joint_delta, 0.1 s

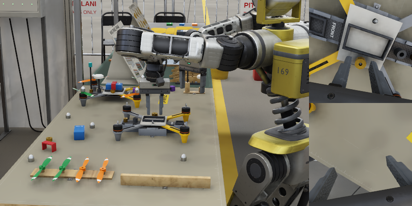R joints 100 9 -108 81 -77 75 -31, 465 3 94, 1 0 -100, 99 17 1, 96. L joints 107 60 -122 119 -91 71 -160, 377 258 62, 0 0 -100, 58 81 0, 34. Torso joints 423. Base. Camera -1071 1308 619, 78 -56 -28, -59 -81 0

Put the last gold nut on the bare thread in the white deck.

L522523511497520528540500 B500500500
